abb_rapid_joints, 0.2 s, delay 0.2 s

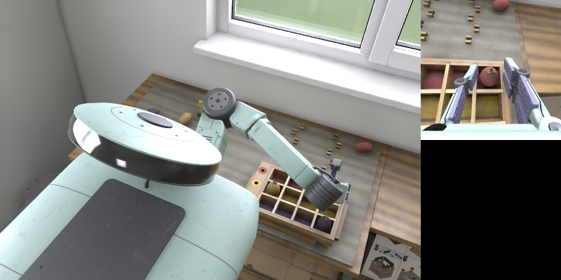R joints -16 112 81 132 112 98 -119, 600 -301 94, 72 -10 -68, -1 -99 13, 44. Torso joints 562. Base. Camera -219 -288 1014, 64 31 -70, 44 -90 0
MoveAbsJ [-16.1,112.3,80.9,132.5,111.6,97.5,-119.3], vmax, fine, tool0;
g_MoveTo 44.3;
Set_torso [561.9];
Set_base [0.0,0.0,0.0];

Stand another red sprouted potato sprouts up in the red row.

MoveAbsJ [-25.5,108.2,79.0,127.6,114.2,82.5,-94.0], vmax, fine, tool0;
Set_base [-0.1,0.1,0.0];
